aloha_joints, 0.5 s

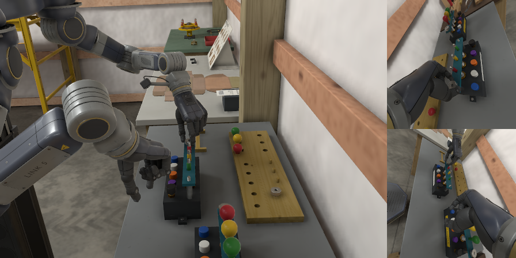R joints 85 49 -61 110 85 -101 -47, 365 -295 212, 0 0 -100, 46 89 0, 15, tips 15 25 124, 16 68 125, 6 43 74, -10 40 66, -22 39 60. L joints 51 58 -91 104 66 -60 -11, 442 70 126, 0 -1 -100, -48 88 0, 9, tips 25 -30 124, 16 -66 125, 7 -44 64, -10 -41 58, -22 -41 52. Torso joints 676. Base. Camera 481 -848 598, -2 90 -43, 100 1 -4
[0.886, 1.021, -1.585, 1.810, 1.152, -1.043, -0.196, 0.10, 0.025, -0.030, 0.124, 0.016, -0.066, 0.125, 0.007, -0.044, 0.064, -0.010, -0.041, 0.058, -0.022, -0.041, 0.052, 1.475, 0.847, -1.073, 1.926, 1.477, -1.768, -0.814, 0.16, 0.015, 0.025, 0.124, 0.016, 0.068, 0.125, 0.006, 0.043, 0.074, -0.010, 0.040, 0.066, -0.022, 0.039, 0.060, 0.676, 0.000, 0.000, 0.000]

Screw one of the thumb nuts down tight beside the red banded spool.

[0.892, 0.948, -1.599, 1.913, 0.822, -1.117, 0.235, 0.23, 0.016, -0.021, 0.124, 0.015, -0.073, 0.125, 0.007, -0.044, 0.072, -0.010, -0.040, 0.063, -0.021, -0.040, 0.058, 1.478, 0.846, -1.073, 1.928, 1.478, -1.770, -0.814, 0.16, 0.015, 0.025, 0.124, 0.015, 0.068, 0.125, 0.006, 0.043, 0.074, -0.010, 0.040, 0.066, -0.021, 0.039, 0.060, 0.676, 0.000, 0.000, 0.000]
